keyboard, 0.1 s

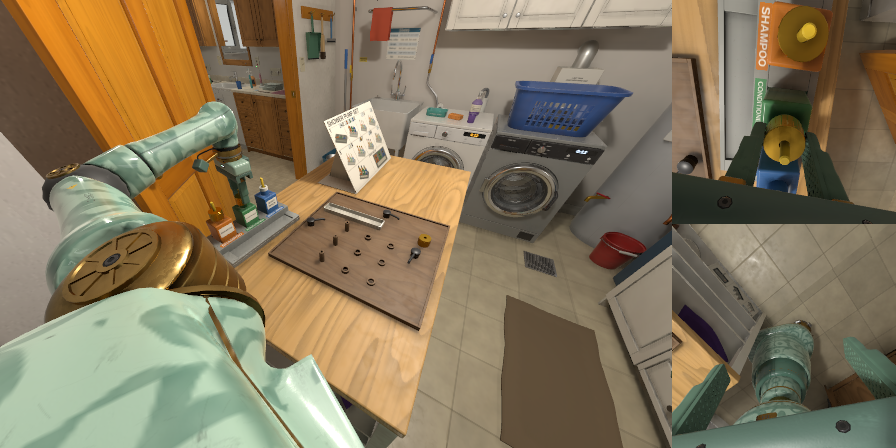R 355 230 23, 0 100 0, 57 0 -82, 110. L -282 359 570, -1 100 0, -76 -1 65, 35. Base. Head 55 39. Camera 490, 0 63 78, 100 0 0

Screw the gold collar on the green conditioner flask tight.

L> x2
